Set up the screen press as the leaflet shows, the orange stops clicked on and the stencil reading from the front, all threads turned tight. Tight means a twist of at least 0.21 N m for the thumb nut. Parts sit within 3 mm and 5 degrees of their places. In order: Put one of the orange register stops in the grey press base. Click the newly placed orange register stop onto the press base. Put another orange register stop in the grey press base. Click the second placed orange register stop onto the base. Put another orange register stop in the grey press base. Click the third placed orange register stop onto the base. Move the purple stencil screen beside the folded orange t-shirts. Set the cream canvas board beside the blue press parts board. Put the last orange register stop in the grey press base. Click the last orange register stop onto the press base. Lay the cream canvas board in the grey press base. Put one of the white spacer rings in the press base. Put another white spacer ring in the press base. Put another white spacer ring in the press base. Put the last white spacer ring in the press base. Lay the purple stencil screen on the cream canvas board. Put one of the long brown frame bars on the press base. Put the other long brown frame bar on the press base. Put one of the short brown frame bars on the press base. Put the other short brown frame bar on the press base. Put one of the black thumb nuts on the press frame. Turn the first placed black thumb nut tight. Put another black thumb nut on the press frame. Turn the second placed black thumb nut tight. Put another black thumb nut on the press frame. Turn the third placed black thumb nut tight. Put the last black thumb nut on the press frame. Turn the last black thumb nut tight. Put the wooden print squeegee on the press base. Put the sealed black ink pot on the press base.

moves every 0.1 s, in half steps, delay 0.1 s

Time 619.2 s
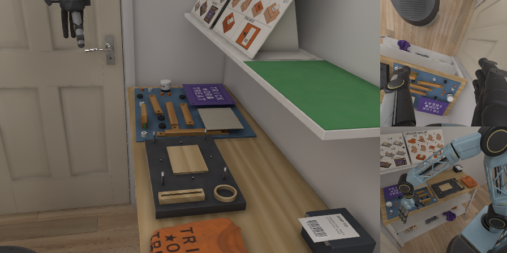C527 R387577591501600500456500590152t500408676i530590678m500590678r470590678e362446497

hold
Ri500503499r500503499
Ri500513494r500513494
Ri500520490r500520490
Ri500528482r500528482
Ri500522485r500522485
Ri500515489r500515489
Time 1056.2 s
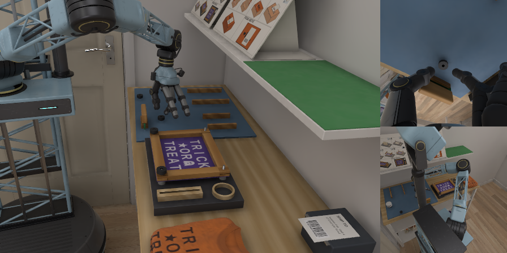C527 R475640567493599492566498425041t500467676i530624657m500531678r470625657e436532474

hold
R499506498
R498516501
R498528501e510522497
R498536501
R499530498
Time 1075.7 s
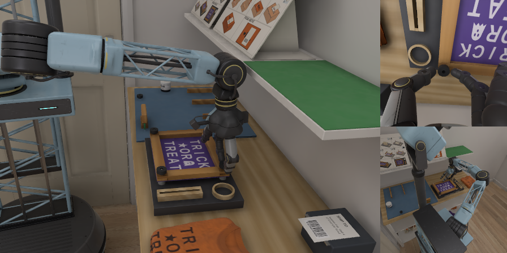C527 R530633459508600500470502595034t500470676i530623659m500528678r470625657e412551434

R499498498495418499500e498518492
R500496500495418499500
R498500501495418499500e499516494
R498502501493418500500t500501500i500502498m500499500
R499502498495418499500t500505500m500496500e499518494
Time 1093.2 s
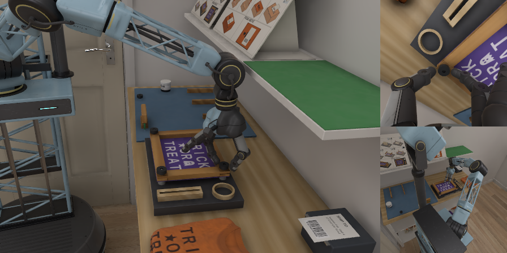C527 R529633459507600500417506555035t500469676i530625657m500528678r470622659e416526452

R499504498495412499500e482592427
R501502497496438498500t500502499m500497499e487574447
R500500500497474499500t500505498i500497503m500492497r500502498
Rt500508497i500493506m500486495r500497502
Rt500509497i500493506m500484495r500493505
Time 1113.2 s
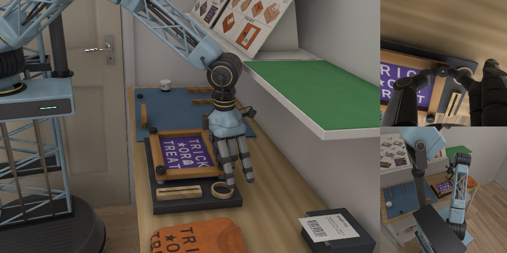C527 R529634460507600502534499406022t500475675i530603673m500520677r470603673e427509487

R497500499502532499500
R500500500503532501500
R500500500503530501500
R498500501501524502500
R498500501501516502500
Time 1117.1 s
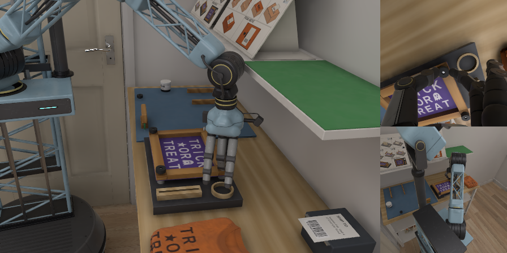C527 R529633460507600502472504404020t500479674i530605672m500523678r470601674e430509494

R500502500t500495501i500502499m500503500r500503498
Rt500490501i500508495m500506500r500510494
Rt500488502m500507500r500516490
Ri500514490m500505500r500516489
Rt500497501i500510493m500501500r500514490
R498498501499494498500t500500501i500514488m500499500r500511491
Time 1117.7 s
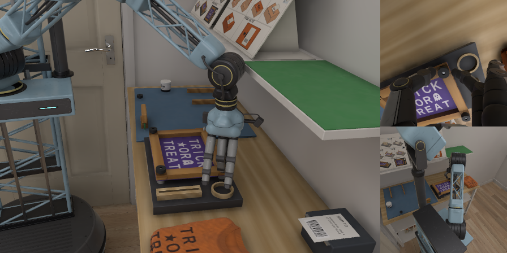C527 R529634460507600502472503404037t500469675i530611668m500529678r470614665e430510494

R497500502496462498500t500501500i500509492m500497499r500506495
R495502503495424499500t500499500i500507494m500501500r500502498
R496502500493408500500t500501500m500499500
R497500499493404500500t500506499i500497502m500491498r500500499
R500498500495422499500t500512497i500494505m500482495r500497502
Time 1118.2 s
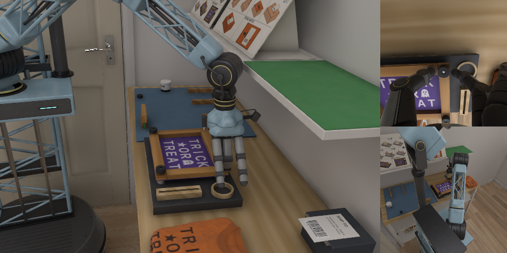C527 R529634460508600501518499402037t500468675i530625657m500529677r470622660e428509490

R499502498497460499500t500500501i500501499m500501501r500504497
R500504500t500497501r500508493
Rm500509503
Rm500505501r500505496
Rm500501500
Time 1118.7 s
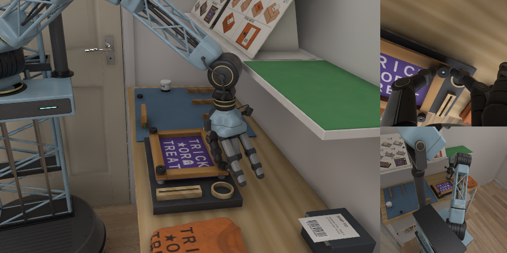C527 R529634460507600501552497414033t500470676i530624657m500527678r470624658e427510486

hold
Rt500503500m500496499
R500500500t500505500m500495500
R500500500500502500500m500495500
R500500500500508500500t500505500m500495500
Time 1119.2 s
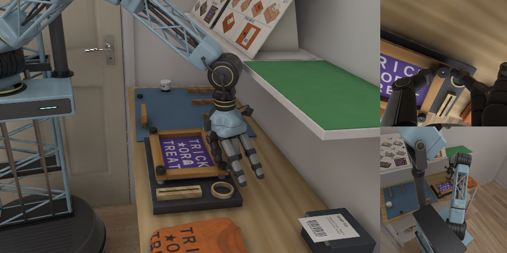C527 R529634460508600501551497414029t500473676i530625657m500525678r470625657e427510486

R500500500502514499500t500499500m500495500
R500500500502514499500t500506498i500498501m500491497r500498502
R500500500500510500500t500516494i500494505m500477490r500494505
R500500500500508500500t500525489i500493506m500465482r500493506
R500498500500506500500t500524490i500492506r500493506
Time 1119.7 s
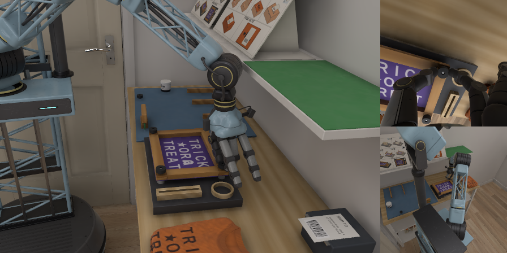C527 R529635460508600501542497409022t500475675i530621660m500521677r470622660e427510487

Rt500524490i500492506m500466483r500492506
Ri500492506r500492506
Ri500492505r500492506
Ri500492505r500492505
R500498500500506500500i500492505r500493505
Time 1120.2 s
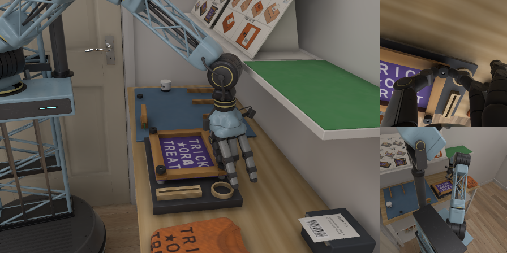C527 R529635460508600501541497409021t500476675i530609668m500520677r470611668e427510487

R500496500503518501500i500492505r500496502
R499496498503526501500i500492505r500497502
R499496498503528501500t500523491i500493504r500501499
R497498499502530499500
R499498498502530499500
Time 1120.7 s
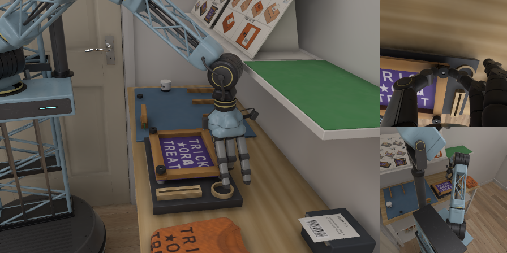C527 R529635460507600501524499403021t500476675i530598675m500521677r470602674e428510489

R500498500500490500500
hold
hold
hold
hold
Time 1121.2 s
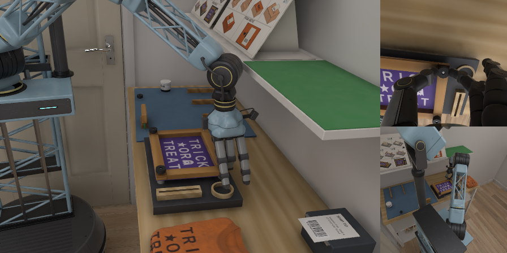C527 R529635460508600501526499403021t500476675i530597676m500521677r470603674e428509489

R502500499500514500500t500523491m500467485
R503500501501526502500
R503498501503530501500
R502500499503528501500t500522491m500468485
R500500500502522499500t500521491
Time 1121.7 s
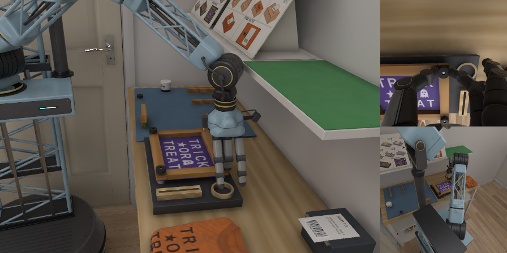C527 R529634460507600501509501400022t500476675i530597676m500521677r470603674e429510490

R500500500500516500500m500469486
R497500499500510500500t500520492
hold
hold
R493500500501512502500
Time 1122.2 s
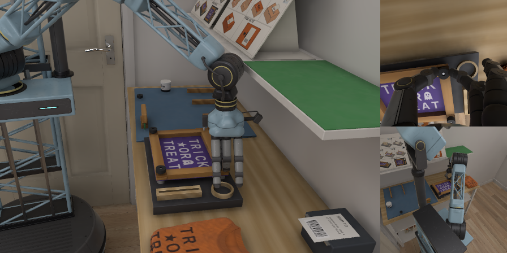C527 R530634460508600501499501400020t500477675i530597676m500520677r470603674e429510492

R491500501501524502500
R491500501503530501500
R489500502503530501500t500518493m500471487
R489500502502530503500
R488500503502528503500m500472487
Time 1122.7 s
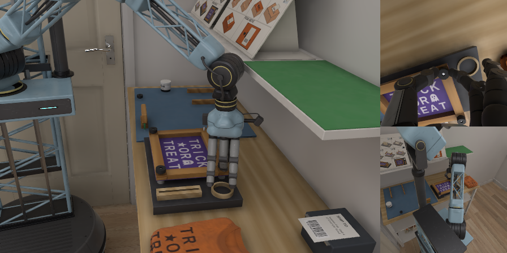C527 R530634460508600501478503402019t500478674i530597676m500521677r470603674e430509494

R498498501499490498500t500516494
hold
hold
hold
hold
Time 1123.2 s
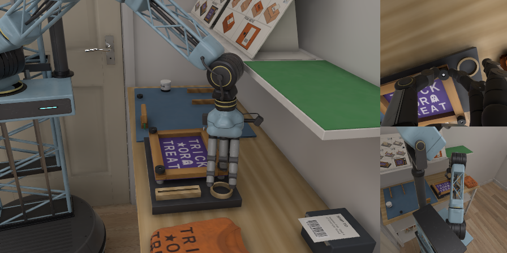C527 R530634460509600501480503402018t500479674i530597676m500520677r470603674e430509494

R498498501500506500500t500514495m500474488
R499498503501512502500t500513495m500475489
R499498503501514502500m500476489
R499498503500512500500t500512496m500477490
R499498503500510500500
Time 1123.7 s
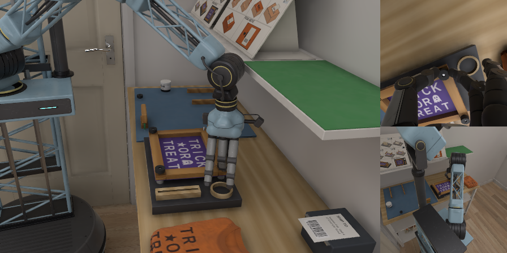C527 R530634460509600501472504404018t500479674i530597676m500520677r470603674e430510494

R499498503500508500500
R499500503500506500500t500511496m500478490
hold
Rm500478491
hold
Rt500507497m500483493r500504498
Rt500502499m500494498r500501499
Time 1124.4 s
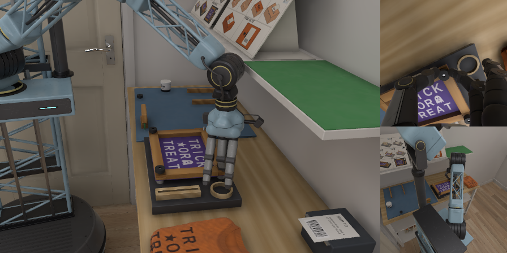C527 R530634459509600501468504405018t500479674i530597676m500520678r470603674e430510495

R499498503t500499500m500500499r500499500
Rm500501500r500499501
Rt500499500
R498498501t500498500
Rt500496500i500503498m500502499r500502499
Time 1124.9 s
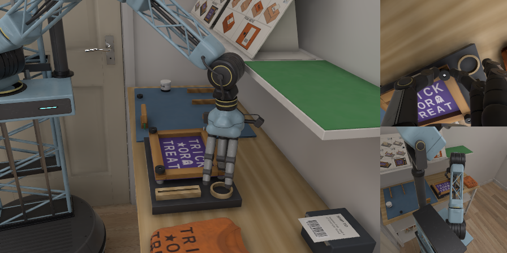C527 R531634460509600501468504405022t500478674i530597676m500524678r470604673e430510495

Rt500493501i500511494m500505499r500508495
R498498501t500493501i500517490m500506499r500514490
Rt500494501i500516490m500506500r500511492
Rt500496501i500514490m500502501r500506495
R497500499500494500500t500498501i500513489m500500501r500511490
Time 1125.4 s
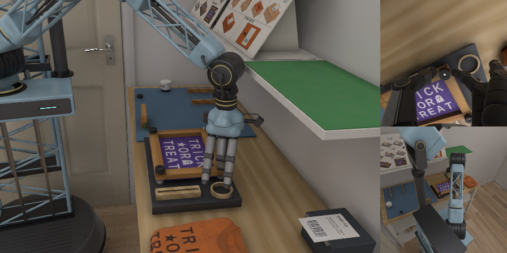C527 R530634460509600501468504405034t500471675i530612667m500529677r470613667e430509496

R491500501498468501500t500501500i500509493m500498500r500510491
R484498500497440502500t500506499i500501499m500491498r500509493
R488498500494424501500t500501500i500502498m500498500r500508493
R496498500495422499500t500499500r500505496
R501498502495422499500t500497501m500503501r500505496
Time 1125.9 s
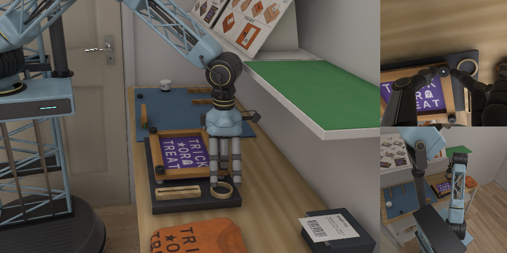C527 R528634460507600501505501400029t500473675i530622659m500525677r470620661e428508492

R500498500496428500500r500505496
R500502500497456499500r500503497
R500504500
hold
hold
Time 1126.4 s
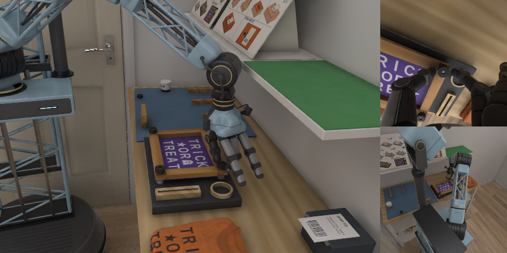C527 R528634460508600501552497415034t500470676i530624657m500528678r470624657e426509486

R499500498500500500500
Rt500502500m500498500
R500500500t500505500m500495500
R501500502500502500500t500505500
R501500502500506500500t500505500m500495500
R500498500500512500500t500502500m500499500
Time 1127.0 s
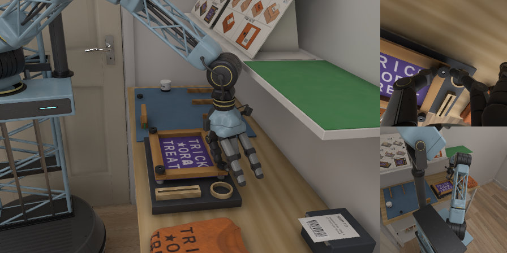C527 R528634460508600501551497414027t500474676i530624657m500524678r470625657e427509486

R500498500501514502500t500510496i500497503m500485494r500497503
R500500500503512501500t500520492i500494505m500470487r500493506
R500500500502508499500t500525489i500493506m500464482
R500498500500506500500t500523490i500492506m500467484r500492506
R500498500500504500500t500523490i500492506m500467484r500492506
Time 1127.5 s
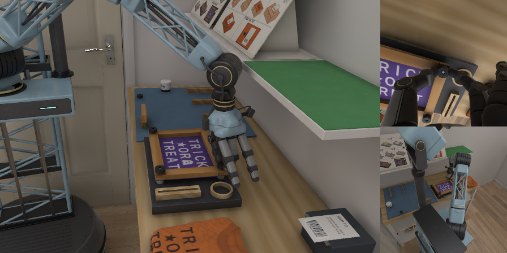C527 R528634460507600501542498409021t500476675i530619662m500521677r470619662e427509487

Rt500522491i500492506m500467485r500492506
Ri500492505r500492505
Ri500492505m500468485r500492505
Ri500492505r500492505
Ri500492505r500492505
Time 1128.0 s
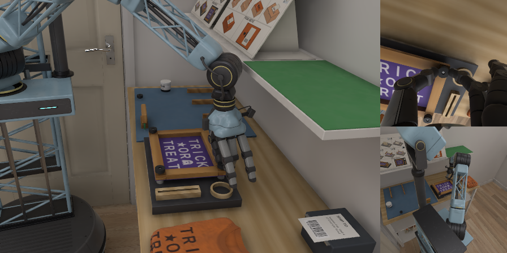C527 R528634460507600501541498409021t500476675i530607670m500521677r470607670e427509487

R500500500500508500500t500521492i500492505m500469486r500492505
R498500501500518500500i500493503r500494503
R498500501500526500500
R499500498503530501500
R499500498503530501500t500520492i500498501m500469486r500498501
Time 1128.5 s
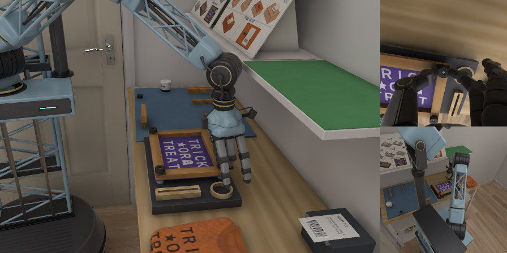C527 R528634460508600501528499404021t500477675i530596675m500521677r470598675e428509489

R499502498503530501500
R500500500500496500500
hold
R500500500
hold
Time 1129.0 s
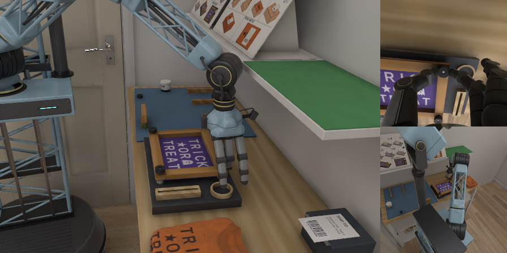C527 R528634460507600502523500403021t500477675i530595676m500521677r470596676e428509489

hold
R502500499500516500500
R503500501502528499500t500519493m500470487r500499500
R503500501503530501500
R502500499503526501500
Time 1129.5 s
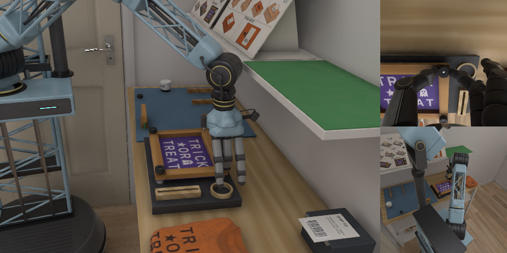C527 R528634460508600502511501401021t500477675i530595676m500522678r470595676e428509491

R500502500500522500500m500470487
R497502499500518500500
Rt500517494m500472488
Rt500515494m500474488
Rt500514495m500475489
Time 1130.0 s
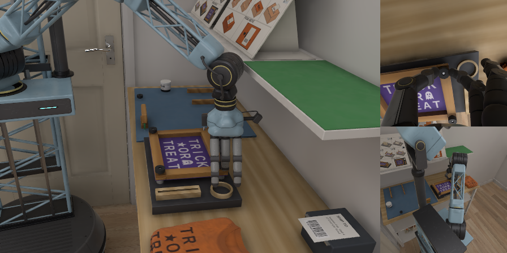C527 R529634460508600502496502400019t500478675i530595676m500521678r470595676e429509492

Rt500513495m500476490
R496502500498504501500
R494504501500512500500
R493504500501522502500m500477490
R493504500501526502500
R492504502501526502500
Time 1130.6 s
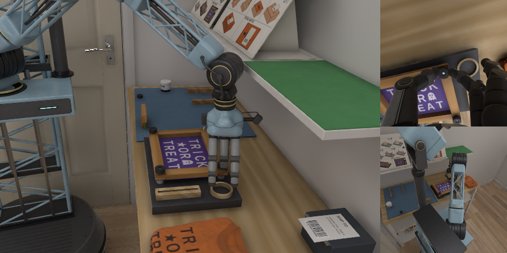C527 R529634460508600501486503401019t500478675i530595676m500521678r470595676e429509493

R491504501501528502500
R490504503501528502500
R498498501500492500500
hold
Rt500511496m500476489
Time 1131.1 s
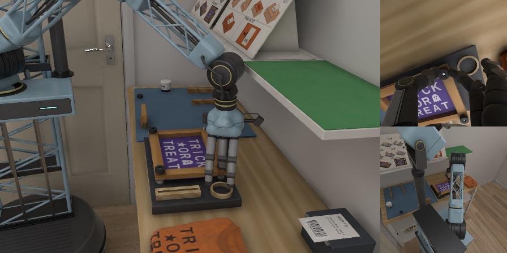C527 R530634460509600502478503403017t500479674i530595676m500520677r470595676e430509495

Rt500513496m500476490
hold
R497500502500502500500
R497500502500506500500t500511496m500478491
R497500502500510500500t500510497m500479492
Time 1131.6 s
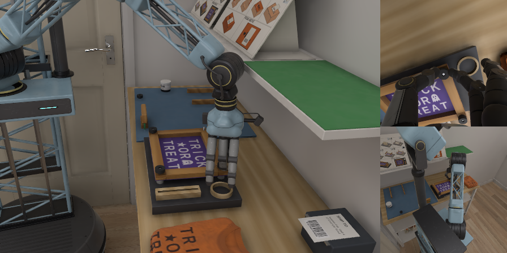C527 R530634460509600502477504403017t500479675i530595676m500520678r470595676e430509494

R498500501501512502500t500509497m500481492
R497500502501512502500t500508498m500482493
Rt500507498m500483493
R497500502498506501500t500506498m500484494
Rm500485494
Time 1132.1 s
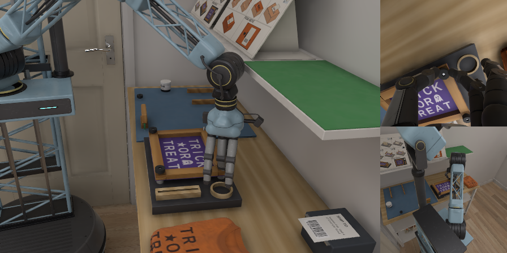C527 R530633459509600502469504405018t500479675i530595676m500521678r470595676e430509495

Rt500505498m500486494
hold
Rm500486495
Rt500503499m500492497
R498500504t500501500m500499500
R499500503t500499500m500501500
hold
Rt500498500m500500499
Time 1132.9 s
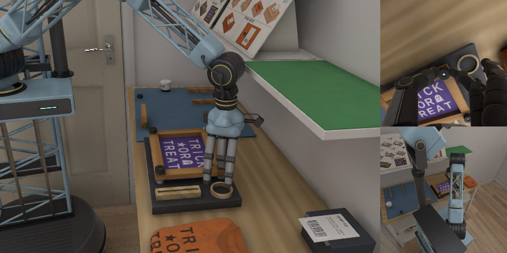C527 R530633460509600501468504405020t500479675i530595676m500523679r470595676e431509496

R497498502t500498500m500500499
Rt500495500m500503499
R498498501t500493501i500514493m500506500r500513493
Rt500493501i500517491m500506500r500517491
Ri500517490m500504500r500520488
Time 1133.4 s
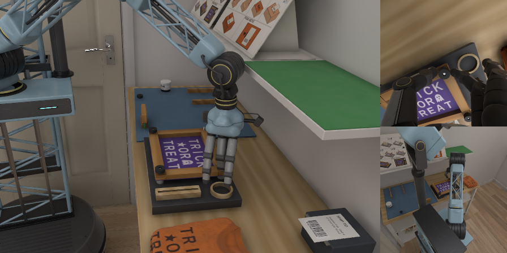C527 R530633460508600501468504405031t500473675i530601674m500527678r470601674e430509496

Ri500514490m500501500r500516489
R497500499500488500500t500499500i500513490m500499500r500513490
R491502501498458501500i500511491m500498500r500509493
R487502501496434500500r500506495
R489502502495424499500
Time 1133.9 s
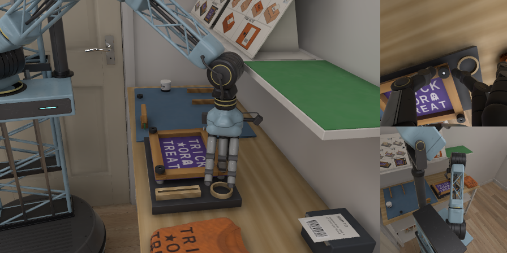C527 R529634460508600501488502401035t500470676i530622659m500529678r470623658e430509494

R496500500495422499500
R500498500495422499500
R502498499495436499500
R500500500497466499500
R500504500500490500500
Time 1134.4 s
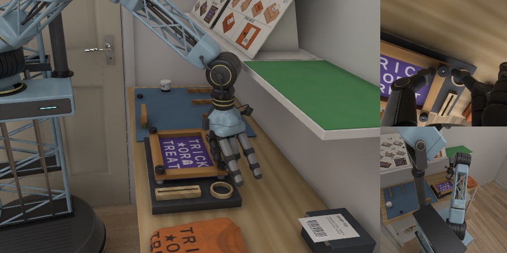C527 R528634460508600501551497414034t500470676i530624657m500528678r470624658e426509487

hold
hold
hold
Rt500503500m500498500
R502500499t500505500m500495500
R502498499500506500500
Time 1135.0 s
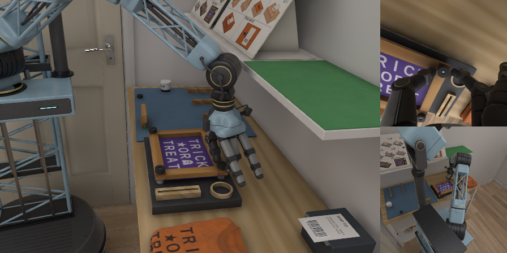C527 R528634460508600501552497414033t500471676i530624657m500527678r470624658e427509487

R500498500500512500500t500505500m500495500
R498500501500512500500t500499500m500495500
R500500500502510499500t500504499m500495499r500500499
R500500500503508501500t500513496i500495504m500482493r500498502
R500500500501508502500t500522491i500493506m500470485r500495505
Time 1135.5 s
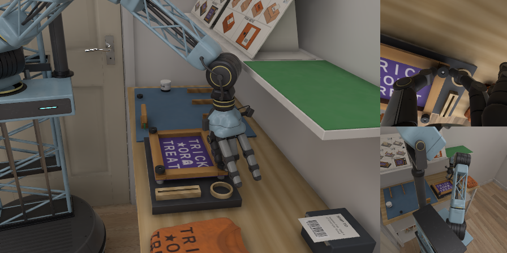C527 R528634460508600501544498410025t500473676i530624657m500522678r470622659e427509487

Rt500524490i500492506m500468484r500493506
Ri500492506m500468485r500491507
R500498500i500492506m500469486r500492506
Ri500492505r500493505
R500498500500502500500t500522492i500492505
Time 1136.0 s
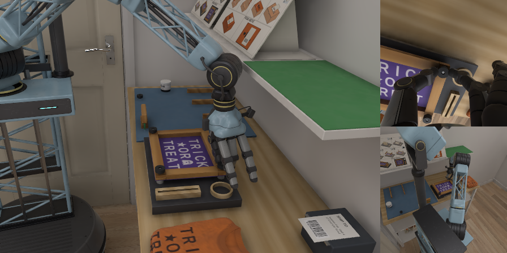C527 R528634460507600501541498409021t500476675i530613666m500520677r470612668e427509488

R500498500502512499500i500492505r500496502
R497498499502522499500t500521492i500492505r500497502
R499498498502528499500i500492505r500497502
R500500500503530501500t500520492i500491504m500470487r500495503
R500500500503530501500m500471487r500498501
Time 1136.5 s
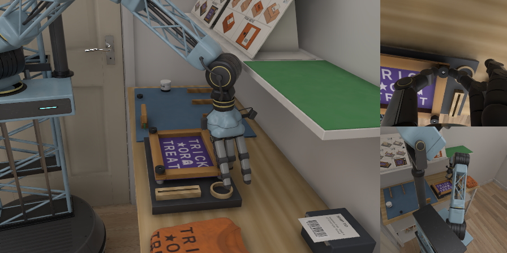C527 R528634460508600501526499404021t500476675i530601674m500521677r470606671e428509489

R500500500500498500500
Rt500519492i500498501m500471487r500499500
hold
Rr500497502
Rr500496502
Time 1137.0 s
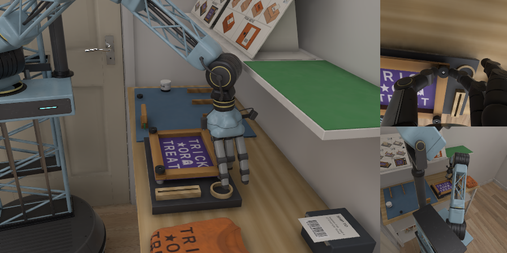C527 R528634460508600502525500403021t500476675i530595676m500521677r470603673e428509489

R500500500500502500500
R500500500500512500500t500519493r500498501
R502500499502524499500m500472488r500498501
R502500499503528501500
R502500499503528501500
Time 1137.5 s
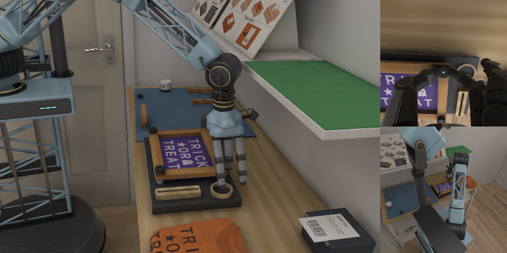C527 R528634460508600502515500401022t500476675i530594676m500521677r470599675e428509490

R502500499503524501500
R499500498500520500500m500472488
R497500499500514500500t500518493m500473488r500499500
hold
Rt500516494m500474489r500499500
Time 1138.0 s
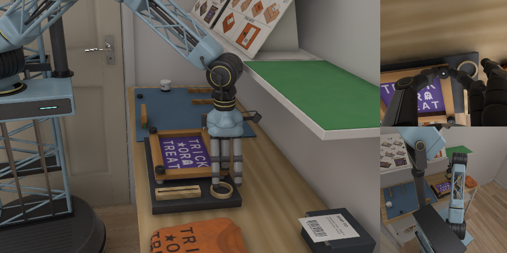C527 R529634460508600502499502400020t500477675i530594676m500521677r470597676e429509492

Rm500475489r500498501
hold
R495502499501508502500t500515494m500476490
R493502500501520502500
R493502500501528502500
R491502501501528502500
